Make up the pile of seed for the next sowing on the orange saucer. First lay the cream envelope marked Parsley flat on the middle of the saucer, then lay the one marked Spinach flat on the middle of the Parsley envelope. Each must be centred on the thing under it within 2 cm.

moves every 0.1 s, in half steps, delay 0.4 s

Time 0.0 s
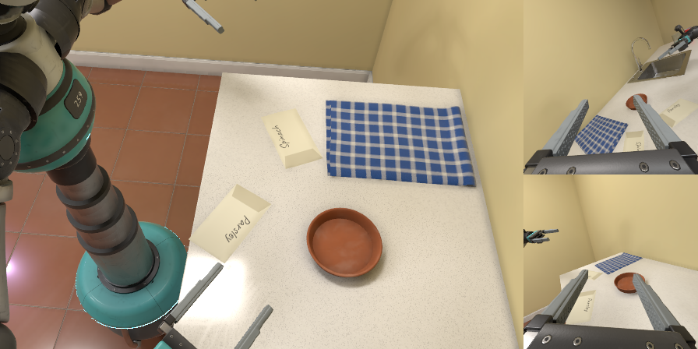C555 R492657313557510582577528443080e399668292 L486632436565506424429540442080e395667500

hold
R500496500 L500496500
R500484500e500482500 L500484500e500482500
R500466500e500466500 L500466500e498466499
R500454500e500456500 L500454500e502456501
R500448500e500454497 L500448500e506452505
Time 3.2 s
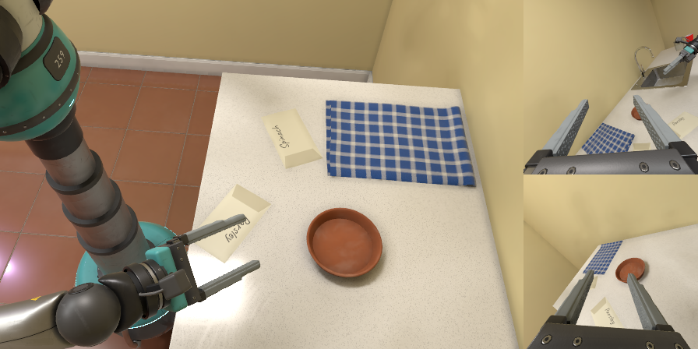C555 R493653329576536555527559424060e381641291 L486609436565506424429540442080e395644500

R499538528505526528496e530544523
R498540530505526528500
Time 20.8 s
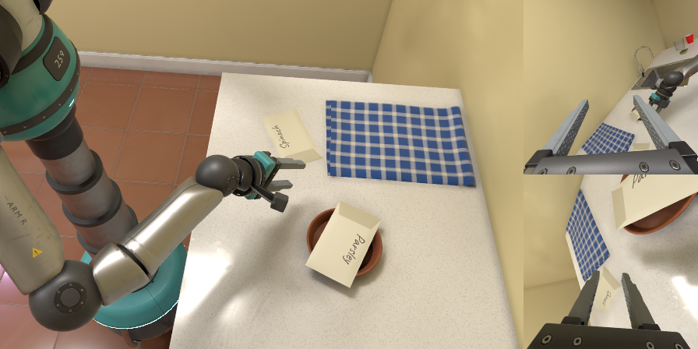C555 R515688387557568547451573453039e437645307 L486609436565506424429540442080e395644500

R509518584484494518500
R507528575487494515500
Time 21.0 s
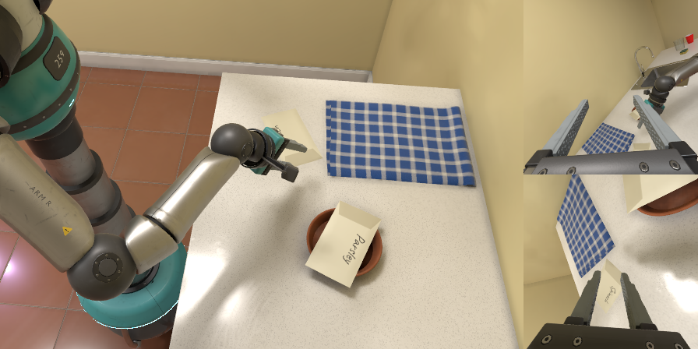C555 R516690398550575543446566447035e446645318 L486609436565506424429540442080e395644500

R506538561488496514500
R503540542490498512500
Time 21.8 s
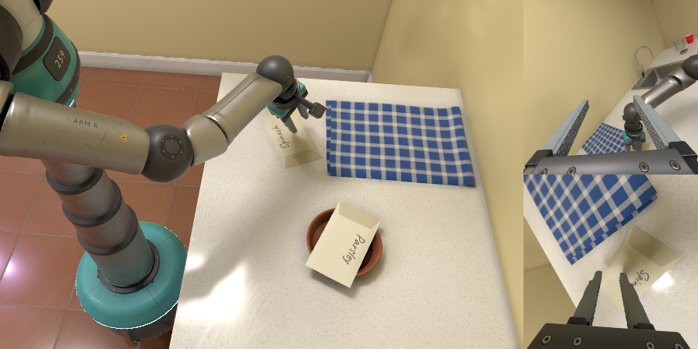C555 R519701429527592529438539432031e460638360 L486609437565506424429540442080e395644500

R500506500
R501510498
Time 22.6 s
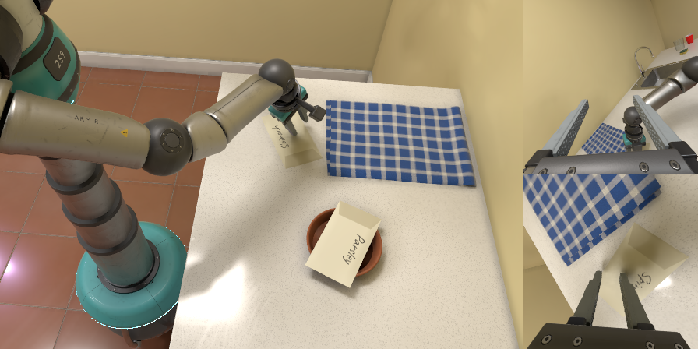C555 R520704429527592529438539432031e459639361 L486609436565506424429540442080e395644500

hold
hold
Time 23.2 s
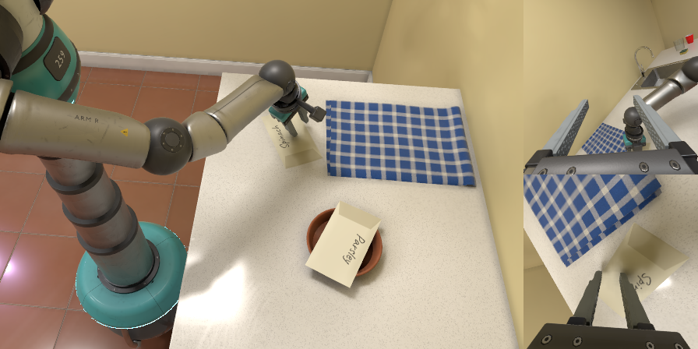C555 R520705429527592529438539432031e459639362 L486609437565506424429540442080e395644500

R481510470499510502500
R470512448497516503500
R464512435497520503500
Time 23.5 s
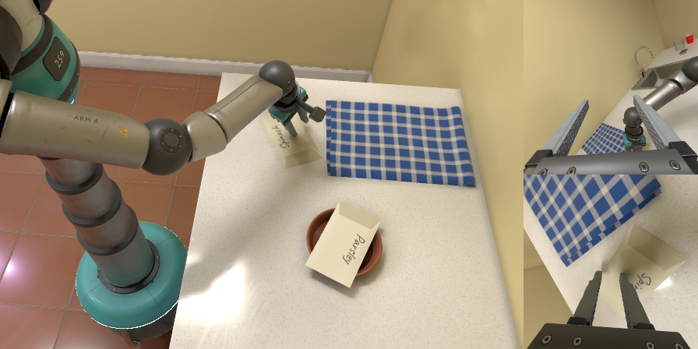C555 R520705429527592529438539432031e459639362 L486609436565506424429540442080e395644500

R459512428497520503500
R459512425496522505500
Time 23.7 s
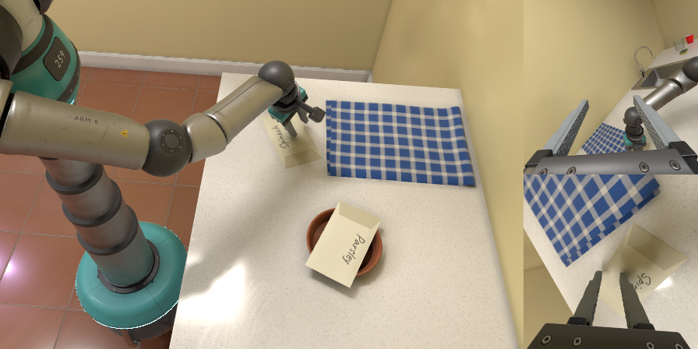C555 R519705428527592529438540433031e459640360 L486609437565506424429540442080e395644500

R459512425496522505500
R457512427496522505500
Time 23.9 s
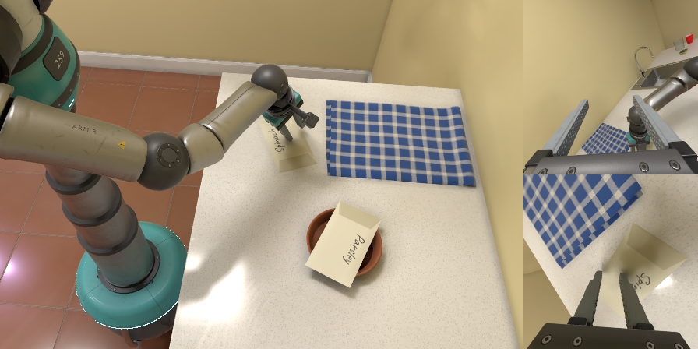C555 R516705424528592527434539436030e458642354 L486609437565506424429540443080e395644500

R457512427496522505500
R459512428496522505500
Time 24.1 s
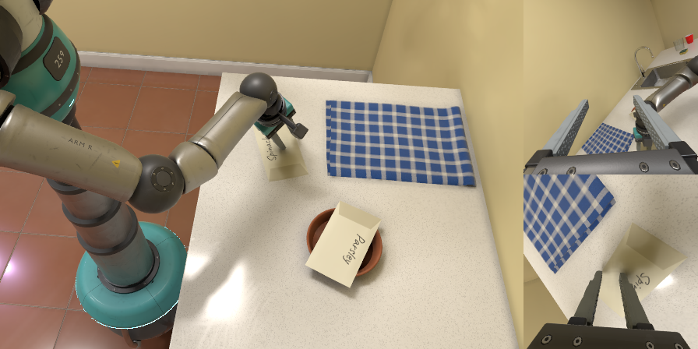C555 R512705417530592525429539441030e456644346 L486609436565506424429540443080e395644500

R464512438497518503500
R471512451497514503500
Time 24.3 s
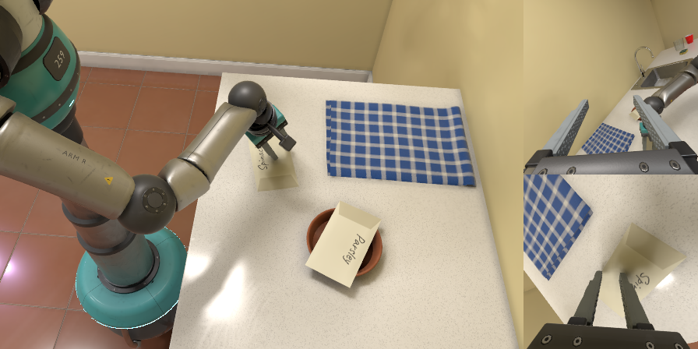C555 R508705409531592522424538447030e454646338 L486609437565506424429540443080e395644500

R484512470497510503500
R493512486497504503500
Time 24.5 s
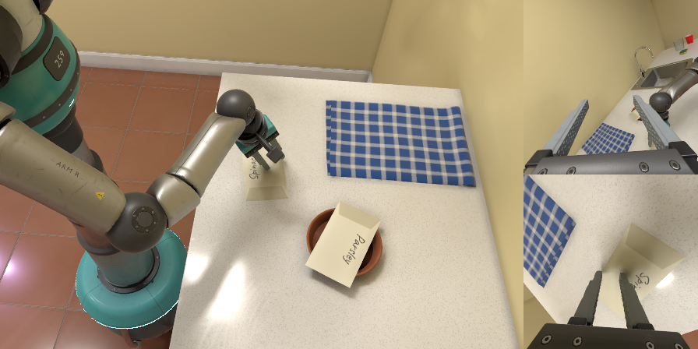C555 R504705402532593519420537453030e450648332 L486609437565506424429540443080e395644500

R498510493
hold
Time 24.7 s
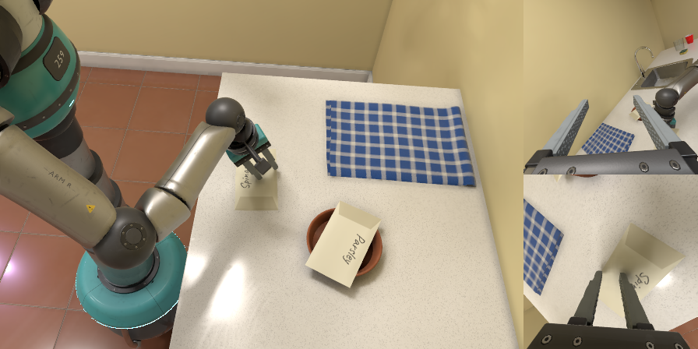C555 R500705396533593517417537459030e447649326 L486609437565506424429540443080e395644500

R497510492
R490510481499506502500
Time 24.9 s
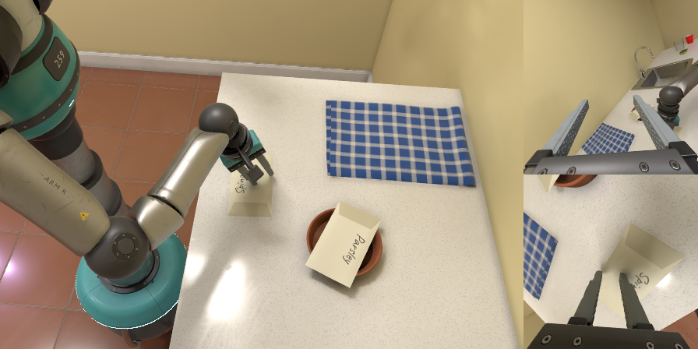C555 R498705393533593516415536462030e446649324 L486609436565506424429540442080e395644500

R480510465497510503500
R469510444497516503500
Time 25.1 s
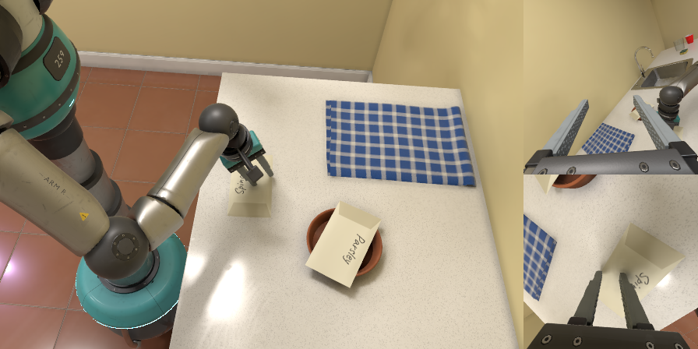C555 R498705393532593515415536462030e446649324 L486609437565506424429540442080e395644500

R459512431497520503500
R456512425497522503500e462496446
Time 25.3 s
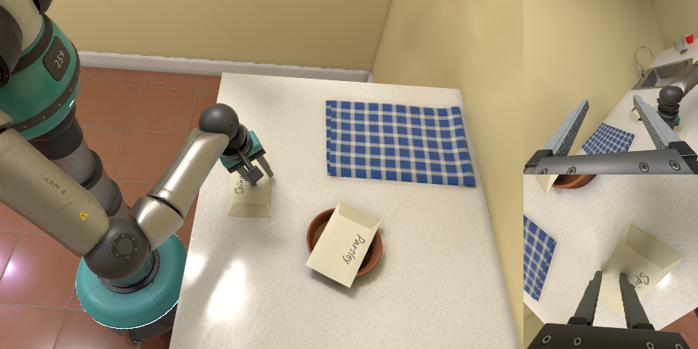C555 R498705392532593515415536462030e446649324 L486609437565506424429540442080e395644500

R456512425496522505500
R456512425496522505500
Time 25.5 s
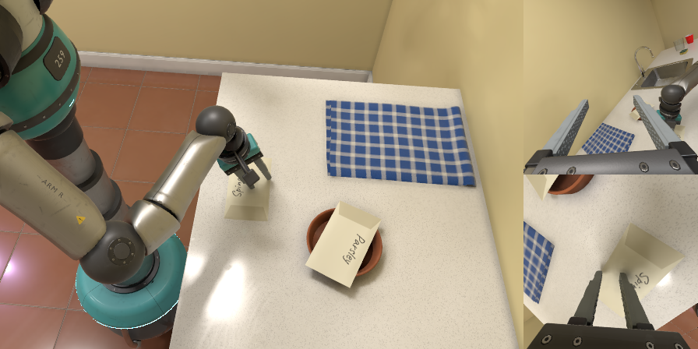C555 R496705389533594514413535465030e444649321 L486609437565506424429540442080e395644500

R456512425496522505500
R455512427496522505500
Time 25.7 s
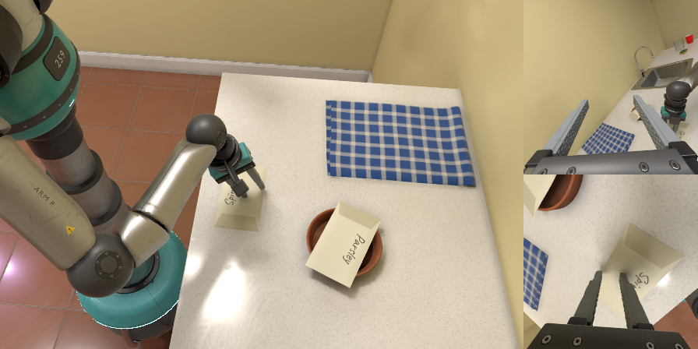C555 R492705383533594512411535471030e440650316 L486609437565506424429540443080e395644500

R456510428499522504500
R462510436499518504500
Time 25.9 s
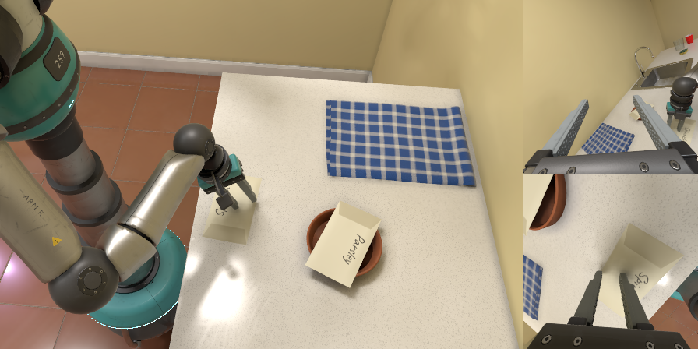C555 R488705375533594509409534478030e436649310 L486609437565506424429540442080e395644500

R472510450497514503500
R482510472
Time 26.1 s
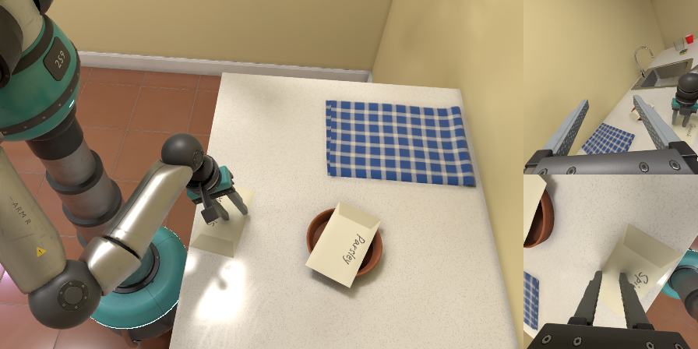C555 R483705368533594506407533486030e431648305 L486609437565506424429540442080e395644500

hold
hold
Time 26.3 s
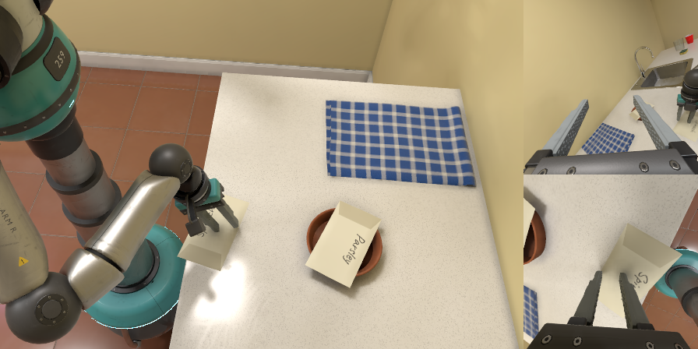C555 R479705361532595504406532493031e426646300 L486609437565506424429540443080e395644500

R497508495
R497506495
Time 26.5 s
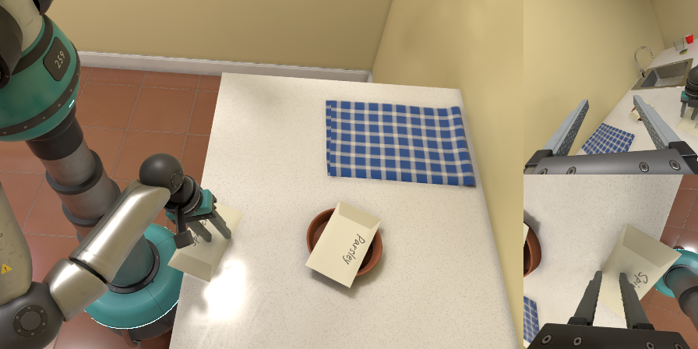C555 R476705356531595502405531498030e422644297 L486609437565506424429540443080e395644500

R498498493500498494500
R499488492503496484500
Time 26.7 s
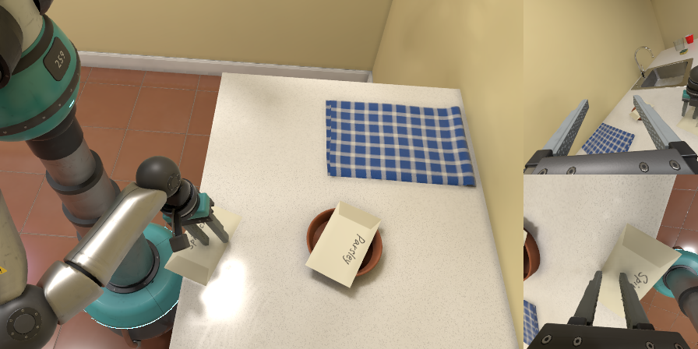C555 R475705355531595501405531499030e422644296 L486609437565506424429540442080e395644500

R499478489505492475500
R499472486506490471500e457462464
R500478487505492478500
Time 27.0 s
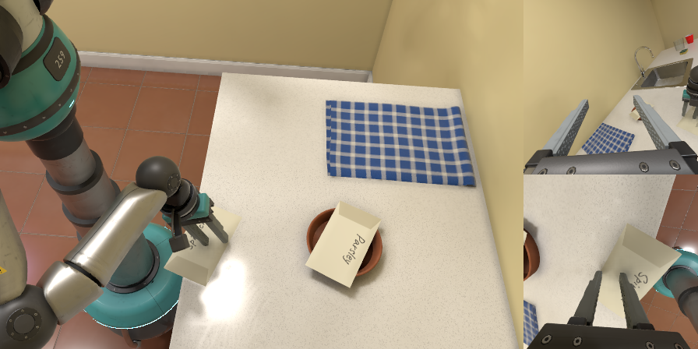C555 R475705355531595501405532499031e422644296 L486609437565506424429540442080e395644500

R498490490505494488500
R497496500505494491500e470502492
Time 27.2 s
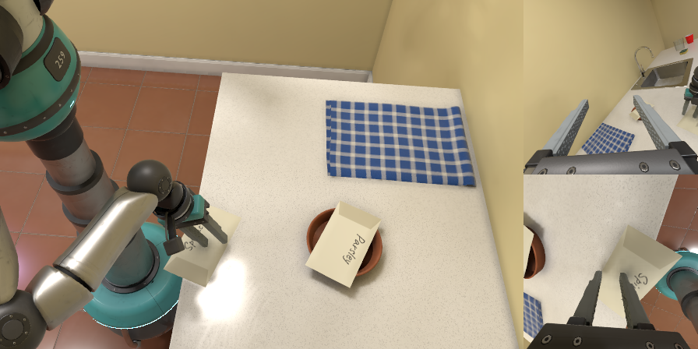C555 R475704354538592503408538497031e419643294 L486609436565506424429540442080e395644500

R496496505503494490500e447530507
R495494496502496491500e426548518
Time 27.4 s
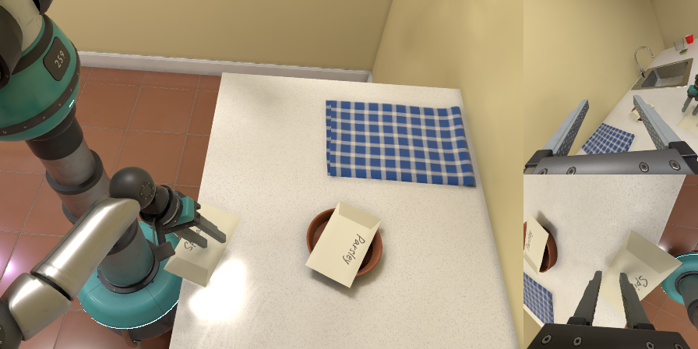C555 R475701352547588507412548495031e414639290 L486608436565506424429540443080e395644500

R498494499503496490500e415562535
R498496499503496490500e405572556
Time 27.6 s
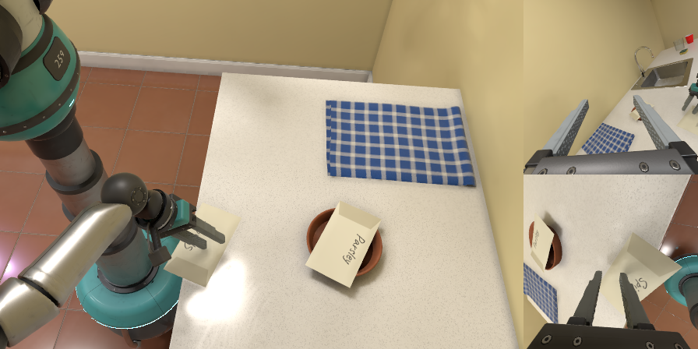C555 R475700351551586510414551494031e412636288 L486609436565506424429540443080e395644500

R490498481502498489500e389558562
R476496469503496481500e375522551
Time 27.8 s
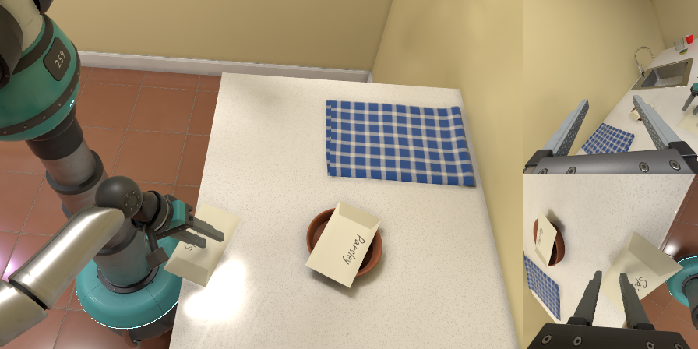C555 R474699352553584512416554493031e406639288 L486609436565506424429540443080e395644500

R468494470505492473500e379482528
R461490477507488467500e388456514
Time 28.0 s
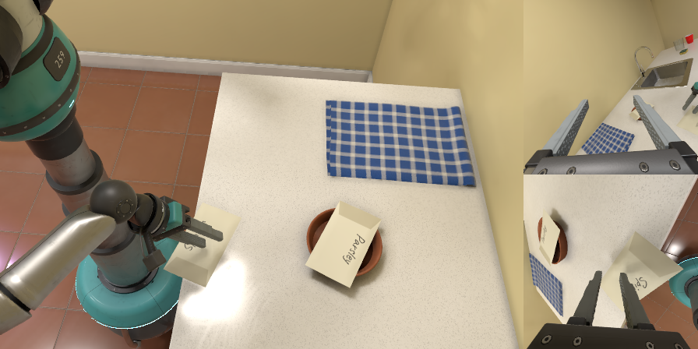C555 R474699352556581514419558493031e397645292 L486609436565506424429540443080e395644500

R455490482507488467500e395446515
R449490483510488467500e410440515
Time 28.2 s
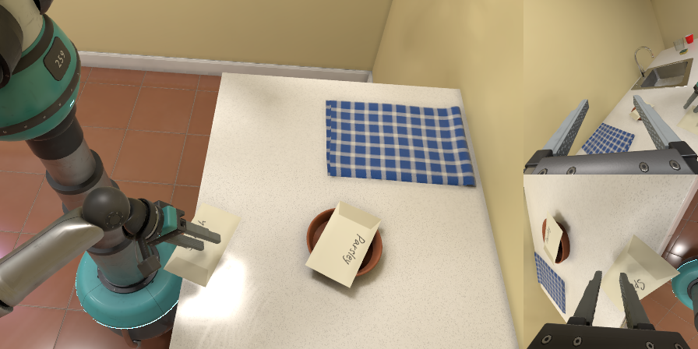C555 R472698349560579516421561493031e385652299 L486609437565506424429540443080e395644500

R448492484510488467500e434434504
R449496483509488465500
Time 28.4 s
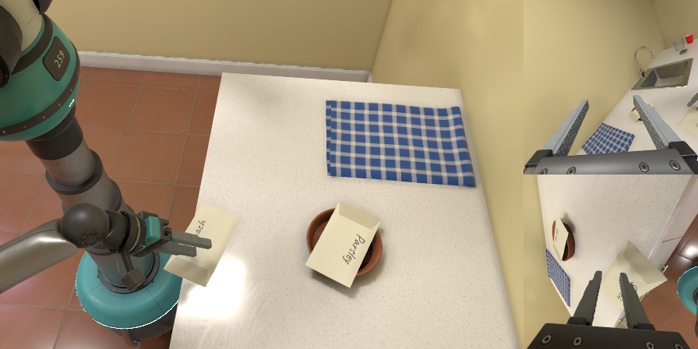C555 R469697346568571520429570491031e372651302 L486609436565506424429540443080e395644500

R452502485509488465500e496448470
R455512488510488467500e523468461
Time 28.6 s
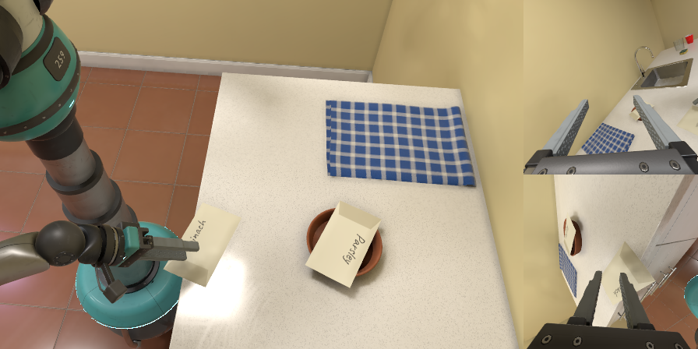C555 R463696344575561526439578490031e360645303 L486609436565506424429540443080e395644500

R459520486511490465500e543494463
R464528487510488464500e550518472
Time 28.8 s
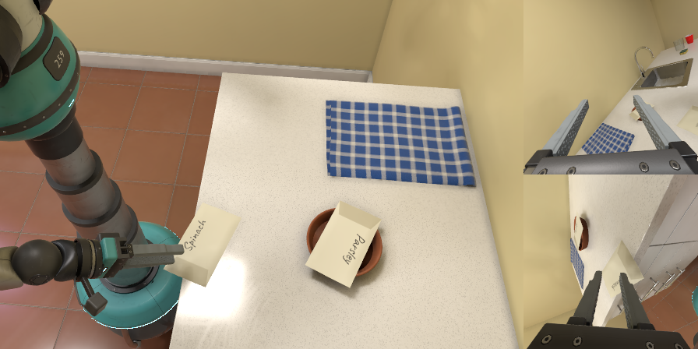C555 R457695342580550531450586491031e353637304 L486609436565506424429540443080e395644500

R469532487509488465500e549540489
R478532492509488468500e543554505
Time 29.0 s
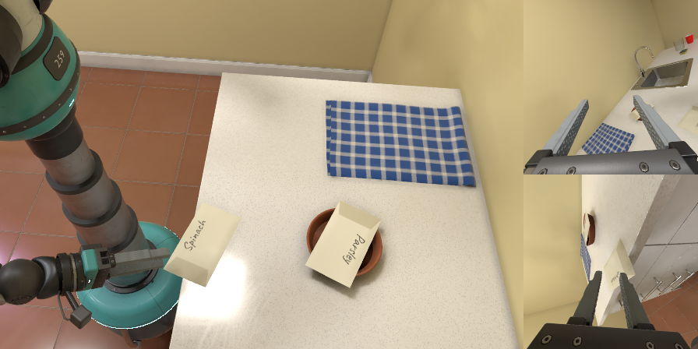C555 R452696340585539537461592492031e352631300 L486609436565506424429540442080e395644500

R491528498508488472500e538560517
R512520510506492481500e534550516
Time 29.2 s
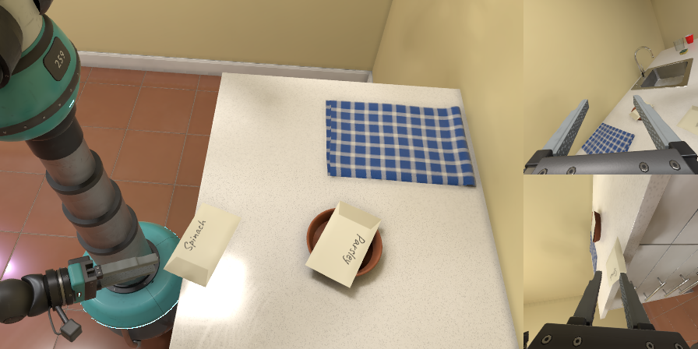C555 R447699339587526542474596494031e356630296 L486609436565506424429540442080e395644500

R526512519503496490500e529534509
R519506511e519516503
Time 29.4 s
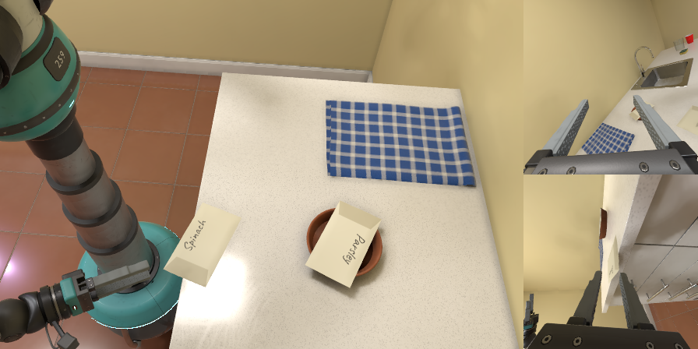C555 R444703338588513546487599497031e362634295 L486609436565506424429540442080e395644500

R506502502
R500502500
